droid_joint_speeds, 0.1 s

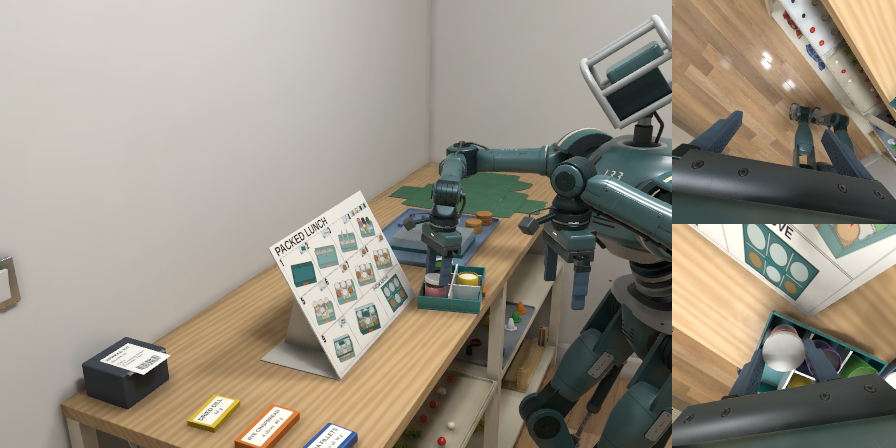R joints 87 30 -90 101 -98 86 56, 466 -82 74, 10 3 -99, 27 -96 0, 55. L joints 110 77 -85 122 -72 108 -132, 337 328 220, 0 0 -100, 0 -100 0, 110. Torso joints 382. Base. Camera 841 1389 751, -8 -94 -34, -99 10 -3

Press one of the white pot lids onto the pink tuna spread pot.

[-0.02, -0.02, -0.01, -0.03, -0.03, -0.02, -0.01, 0.59, 0.00, 0.00, 0.00, 0.01, 0.00, 0.00, 0.00, 0.00, 0.000, 0.000, 0.000, 0.00]
